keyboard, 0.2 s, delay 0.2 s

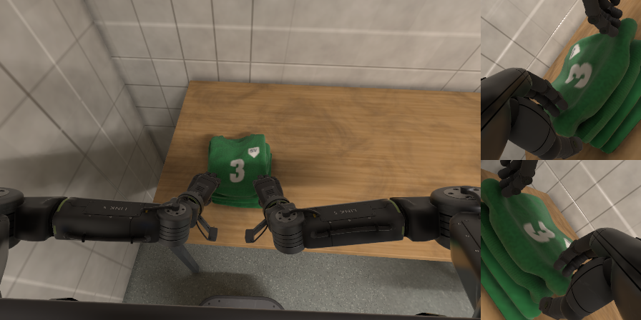R 58 587 290, 2 94 33, -28 -31 91, 35, tips 13 16 104, 18 63 105, 3 63 105, -11 63 103, -23 65 92. L -80 587 298, 2 94 33, -39 31 -87, 35, tips 13 -16 105, 18 -63 105, 3 -63 105, -11 -63 102, -23 -65 92. Base. Head 2 55. Camera 1499, 0 82 57, 100 0 0

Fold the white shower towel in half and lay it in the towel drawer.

R> d13 r18 w4 k2 q1 z5 thumb 0 -2 0 index 0 2 0 middle 0 2 0 ring 0 2 0 little 0 1 0 L> a13 r19 w5 k2 e1 z6 thumb 1 1 0 index 0 -2 0 middle 0 -2 0 ring 0 -2 0 little 0 -2 0
